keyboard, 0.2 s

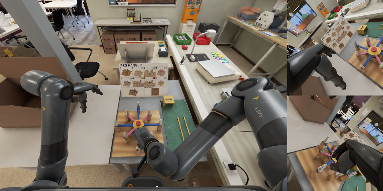R -23 550 184, -8 99 14, -47 -16 87, 20, tips 16 28 124, 25 65 125, 6 65 124, -13 40 66. L -254 414 331, -1 100 -1, -33 -1 -94, 96, tips 17 13 122, 29 -106 123, 6 -107 125, -18 -107 121. Base. Head 0 49. Camera 757, 0 75 66, 100 0 0

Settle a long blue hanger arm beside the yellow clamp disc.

R> d5 r3 w4 x1
